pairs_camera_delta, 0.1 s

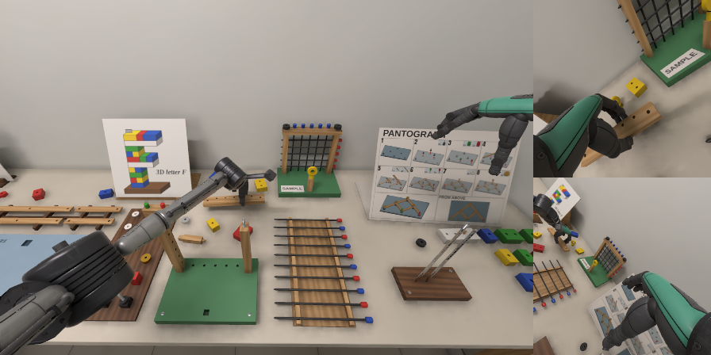R 397 -55 449, -7 68 73, -44 -68 59, 96, tips 15 -12 123, 21 106 124, 4 106 125, -13 107 122, -28 104 102. L -81 70 763, -1 77 64, 4 64 -77, 29, tips 15 -24 124, 24 -68 125, 7 -69 126, -10 -43 56, -22 -41 51. Base. Head 0 35. Camera 1354, 0 -77 -64

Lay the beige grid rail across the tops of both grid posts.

R: position x=+0 y=+0 z=+0 | L: position x=-1 y=-1 z=-15 grip=-15 thumb thumb_x=+1 thumb_y=-14 thumb_z=-3 index index_x=-1 index_y=+7 index_z=-2 middle middle_x=+0 middle_y=+7 middle_z=-2 ring ring_x=+0 ring_y=+0 ring_z=+0 little little_x=+1 little_y=+0 little_z=+0 | base forward=+0 left=+0 turn_left=+0.0
